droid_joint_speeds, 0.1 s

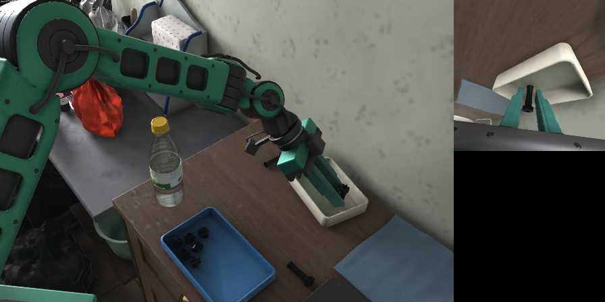R joints -76 47 -28 90 24 31 58, 812 440 31, 65 -16 -75, 24 97 0, 25. Camera 636 -154 720, -7 71 -70, 99 10 0

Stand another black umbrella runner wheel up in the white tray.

[-0.08, -0.07, 0.00, 0.02, 0.06, 0.07, -0.01, 0.81]
